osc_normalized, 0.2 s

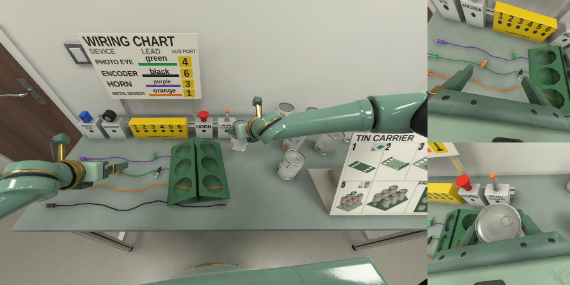R 560 -153 1022, 72 17 -67, 23 -97 0, 74. L 436 312 1019, 67 -7 -74, -10 -100 0, 106. Base. Camera 121 -7 1448, 66 -6 -75, -10 -100 0

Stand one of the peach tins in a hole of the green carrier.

[-0.160, 0.159, 0.011, -0.006, 0.000, 0.107, -0.15, 0.000, 0.000, 0.000, 0.000, 0.000, 0.000, -0.93, 0.000, 0.000, 0.000]
